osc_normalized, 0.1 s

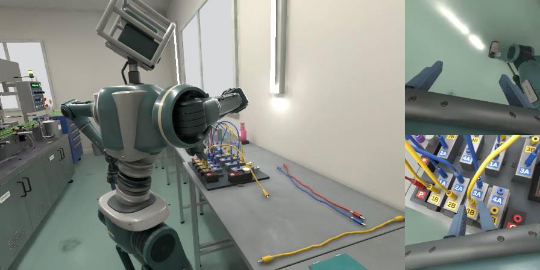R 420 86 959, 63 1 -78, 2 -100 0, 23. L 89 404 791, 0 -2 -100, 0 -100 2, 110. Base. Camera -364 -677 1332, 70 68 -22, 68 -73 -6

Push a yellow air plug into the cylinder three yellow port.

[-0.042, -0.056, 0.048, -0.010, 0.127, 0.113, 0.50, 0.000, 0.000, 0.000, 0.000, 0.000, 0.000, -1.00, 0.000, 0.000, 0.000]
